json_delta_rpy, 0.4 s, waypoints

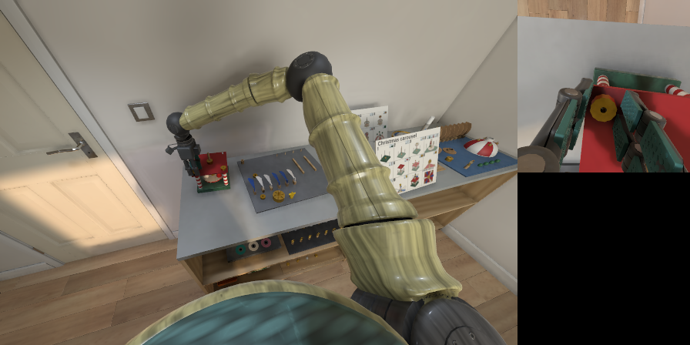R 805 38 951, 1 -1 -100, 95 -32 1, 34. Base. Head -21 42. Camera 128 -29 1488, 69 -26 -68, -35 -94 0

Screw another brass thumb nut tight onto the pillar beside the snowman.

{"arm": {"position": {"x": 0.2, "y": -0.1, "z": -0.5}, "rotation": {"roll": 0.0, "pitch": 0.1, "yaw": 23.8}}}
